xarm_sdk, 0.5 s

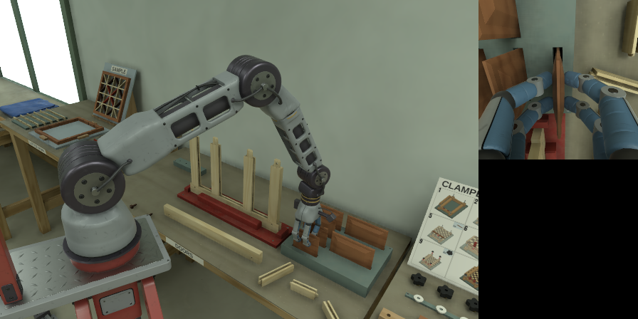R 158 -613 94, 0 0 -100, -41 91 0, 10, tips 19 -13 146, 18 14 146, -18 13 147, -18 -13 147. Base. Camera -582 21 872, 79 -41 -45, -45 -89 1
arm.set_servo_cartesian([157.9, -613.4, 94.3, -180.0, 0.0, -155.9])
arm.set_gripper_position(70)
arm.move_thumb(18.5, -12.7, 146.5)
arm.move_index(18.4, 13.7, 146.3)
arm.move_middle(-18.4, 13.1, 146.7)
arm.move_ring(-18.4, -12.9, 146.8)
base.move(0.0, 0.0, 0.0)

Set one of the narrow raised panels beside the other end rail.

arm.set_servo_cartesian([160.7, -611.9, 199.6, -180.2, -0.4, -154.9])
arm.set_gripper_position(0)
arm.move_thumb(18.8, -1.4, 141.9)
arm.move_index(18.4, -1.3, 139.3)
arm.move_middle(-18.4, -4.9, 138.7)
arm.move_ring(-18.4, 6.1, 138.8)
base.move(0.1, 0.0, 0.0)
